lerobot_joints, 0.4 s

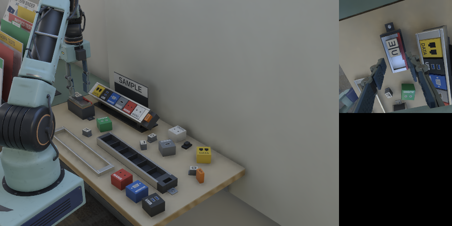R joints -22 39 22 83 -16 61 -30, 485 334 104, 0 -1 -100, 98 -22 0, 47. Torso joints 295. Base. Camera -423 -736 744, 72 51 -48, 59 -81 2
{"j1.pos": -21.6, "j2.pos": 39.4, "j3.pos": 22.4, "j4.pos": 83.1, "j5.pos": -16.2, "j6.pos": 61.0, "j7.pos": -30.2, "grip.pos": 34, "t1.pos": 294.6, "forward.pos": 0.0, "left.pos": 0.0, "turn_left.pos": 0.0}

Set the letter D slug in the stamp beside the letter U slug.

{"j1.pos": -11.6, "j2.pos": 24.9, "j3.pos": 22.6, "j4.pos": 101.5, "j5.pos": -11.3, "j6.pos": 56.2, "j7.pos": -32.6, "grip.pos": 34, "t1.pos": 294.5, "forward.pos": 0.0, "left.pos": 0.0, "turn_left.pos": 0.0}
